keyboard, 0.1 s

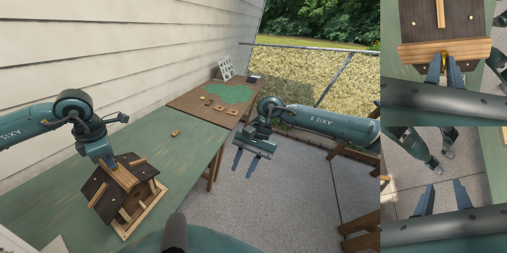R 165 362 233, -29 86 -41, -81 0 59, 34. L -253 344 249, 0 100 1, 59 1 -81, 12. Base. Head -5 38. Camera 586, 0 62 79, 100 0 0

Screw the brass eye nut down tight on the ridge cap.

L> e12 x1
